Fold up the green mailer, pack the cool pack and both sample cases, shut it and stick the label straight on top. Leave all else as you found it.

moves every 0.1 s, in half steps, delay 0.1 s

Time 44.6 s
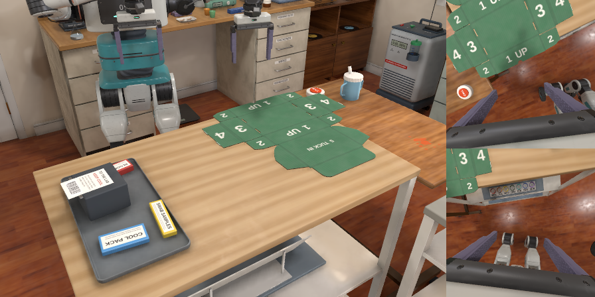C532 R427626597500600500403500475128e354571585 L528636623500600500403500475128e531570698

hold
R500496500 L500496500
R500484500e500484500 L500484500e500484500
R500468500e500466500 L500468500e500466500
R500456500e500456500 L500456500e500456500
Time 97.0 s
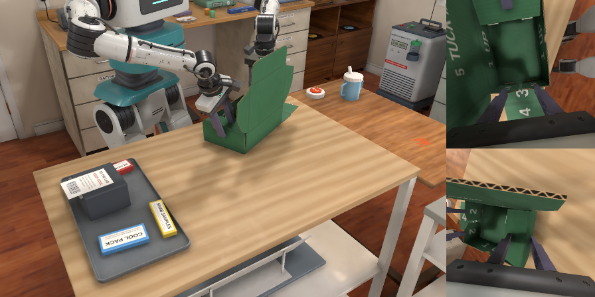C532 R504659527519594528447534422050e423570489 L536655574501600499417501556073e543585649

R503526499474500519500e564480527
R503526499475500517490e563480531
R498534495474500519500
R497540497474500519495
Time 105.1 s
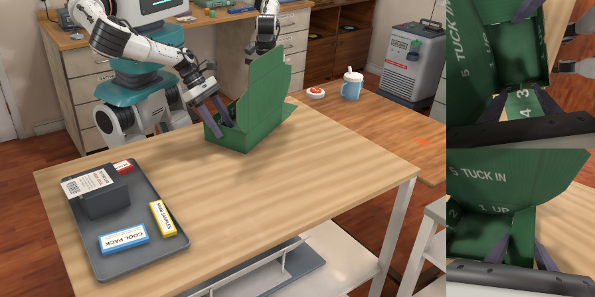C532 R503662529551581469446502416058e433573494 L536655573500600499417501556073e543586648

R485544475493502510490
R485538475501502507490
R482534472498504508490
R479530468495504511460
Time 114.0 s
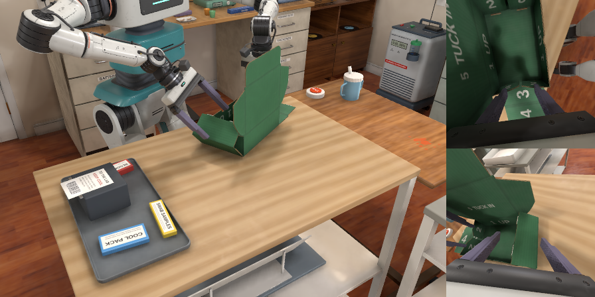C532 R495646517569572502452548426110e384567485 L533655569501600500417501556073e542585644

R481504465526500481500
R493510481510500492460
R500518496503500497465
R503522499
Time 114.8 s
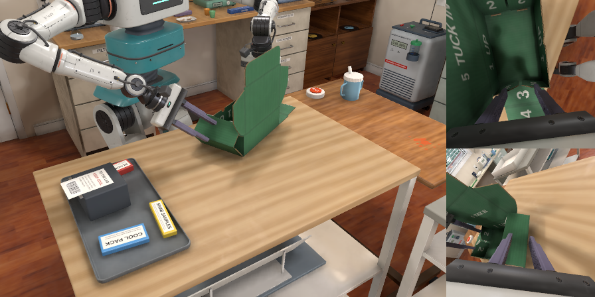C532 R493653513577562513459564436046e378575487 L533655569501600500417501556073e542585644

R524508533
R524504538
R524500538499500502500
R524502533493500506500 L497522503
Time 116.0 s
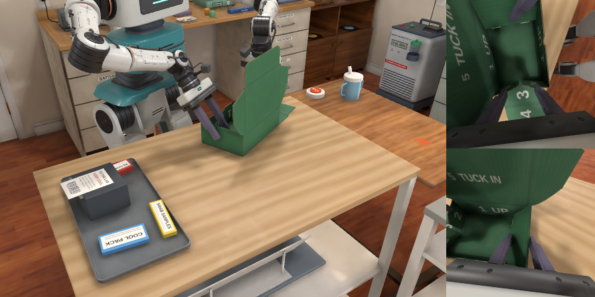C532 R500663525549582470445501416046e425581491 L533655569500600500417501556073e542585643

R496520489
R494518489502498501460
R499516497
R499516497
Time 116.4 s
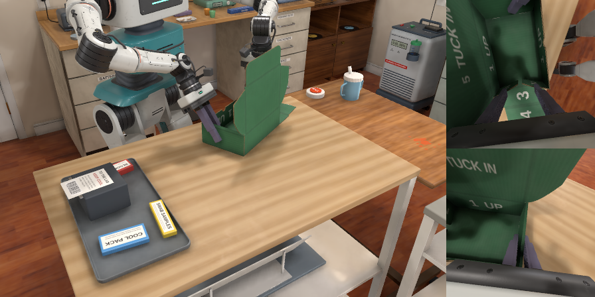C532 R499665522548582469445500416010e422581490 L533655569501600500417501556074e542585643

R497514497
R498514495
R498512495
hold
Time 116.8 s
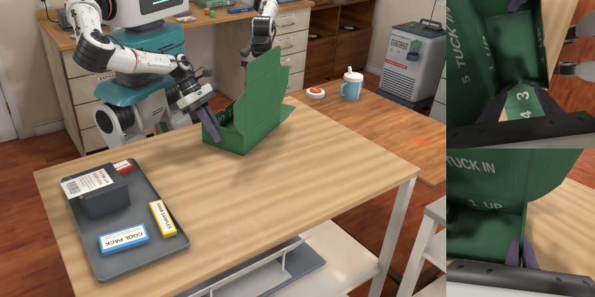C532 R499665522548582469445500416008e422581490 L533655569500600500417501556074e542585643

hold
hold
hold
R499508497 L494496504502498501500
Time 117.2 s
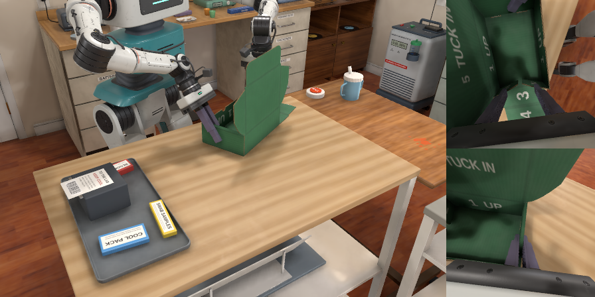C532 R499665522548582469445500416008e422581490 L533655569500600500417501556074e542585643

R500508500 L487470505502492501460
R502506501 L469456497497472501460
L452458489494450504460
L452472480495442506460
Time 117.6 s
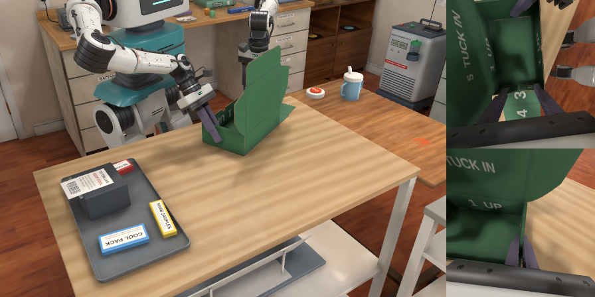C532 R499665522548582469446500416008e422581490 L527649569499600499410500543059e542584643

L460484473498442508460
L469492466498442508466
R498506499 L476496462499440506500e491504472
L476498460498440508500e490502469
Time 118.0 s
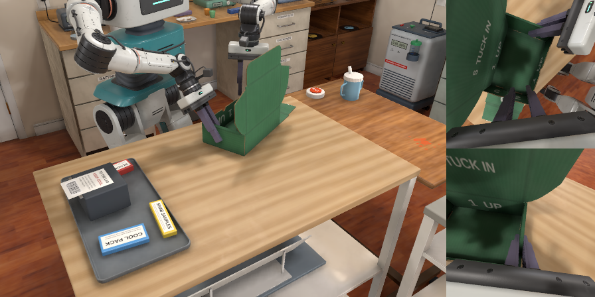C532 R499665522548582469446500416008e422581490 L519645562496600495400495499008e541585637

L477498459498442508500
L479500455498442508500
L477502450498442508500
L474504437498442508500
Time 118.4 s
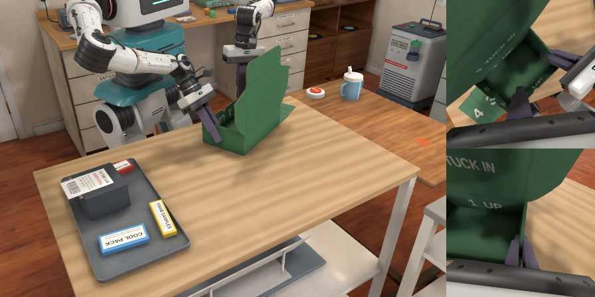C532 R499665522548582469446500416008e422581490 L514645553493599492411490455000e537587629

L473506426497444507500
L476510414497456505500
L478516404497470505500
L478518400498476504500
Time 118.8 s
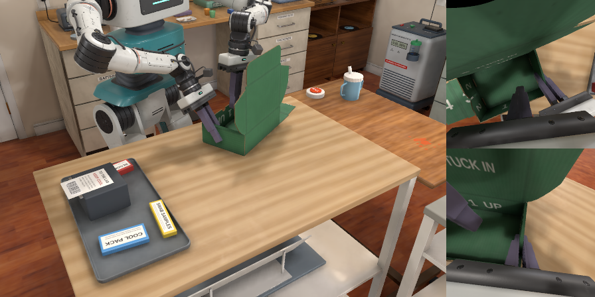C532 R499665522548582469446500416008e422581490 L508646535491599488435485426000e528588614

L479516407498478504500e438488423
L485510436497486501500
L495506469497494501500
hold
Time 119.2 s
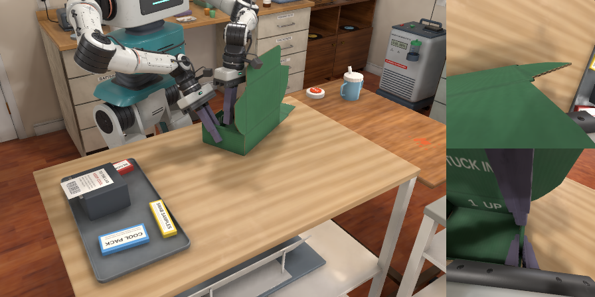C532 R499665522548582469446500416008e422581490 L504649519490599486446483418000e518586602

hold
L503500499
hold
R498506499502502501505 L501502498
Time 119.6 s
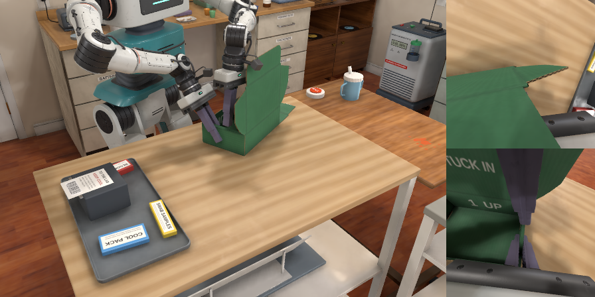C532 R499665522548582469446500416008e422581490 L504649518490598485446482418000e518586602

R500506500502500501500 L503514499501498498500
L504524500
R501508498499498502500 L503528499
R501510498498500504500 L500526500
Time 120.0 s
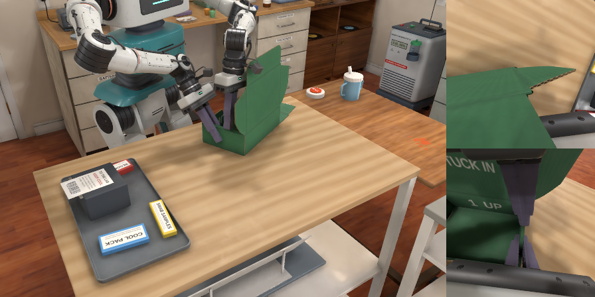C532 R499665522548582469446500416008e422581490 L505653518491599486447483417000e517588602

R501512498496500505500 L500530500
L500536500500500500500
R501514498496500505500 L500538500
hold
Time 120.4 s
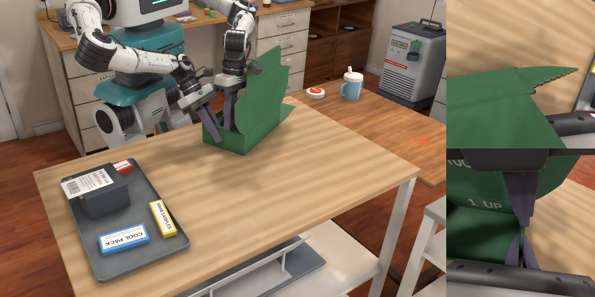C532 R499665522548582468446498416009e423581490 L505653518491598484447482417000e518588603

hold
R499514497492500507500
R499516497487500509500
R498518495485500513500
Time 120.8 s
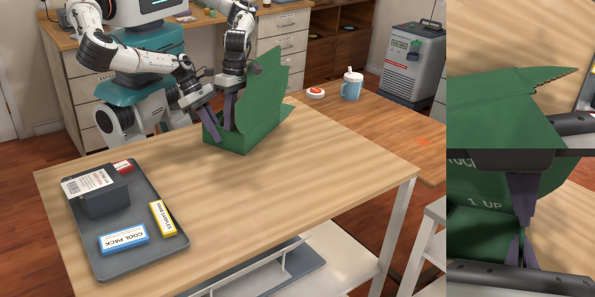C532 R499666522546582466446495416010e425581491 L505653518491598485446482417000e518589603

R498518495483500512504
R496520494483502514504
R497520492482502516504
R496520494483502512504
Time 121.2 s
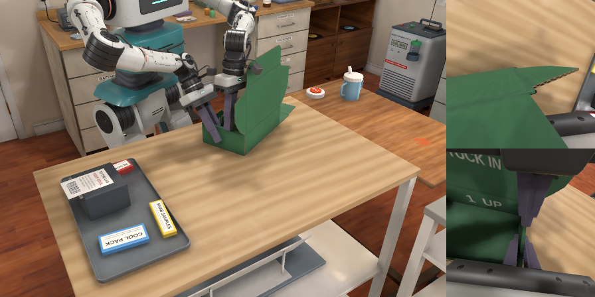C532 R499666522543581460447487416014e429582493 L505653518491598485446482417000e518589603

R496520494489502510504e534502518
hold
R498520495492502507504
hold
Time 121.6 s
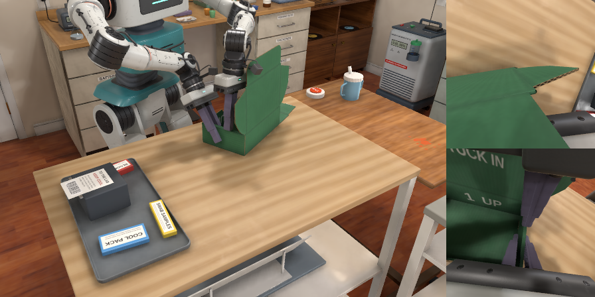C532 R499666522542581459447485416016e431581493 L505653518491598484446482417000e518589603

hold
R497516497495502506505 L500524500
R499512497497500505500 L500510500
R501508498498500504500 L500496500
R501506498499500502500 L502484505499500502500
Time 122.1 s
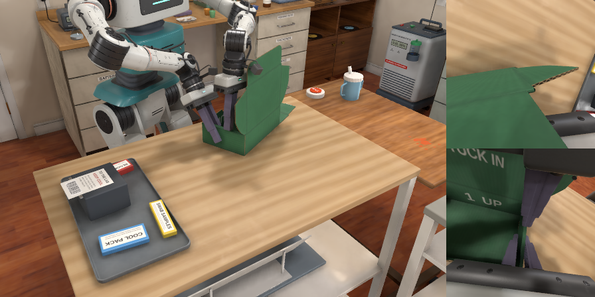C532 R499666522543581459447486416015e430581493 L505653518491599485447483417000e518588603

R501504498498500504505 L511478525484500510500
R499504497496500505505 L521482549472500518500e581534610
L522494567466498522500e578548637
R499506497496502505500 L511504571464498521500e558556648
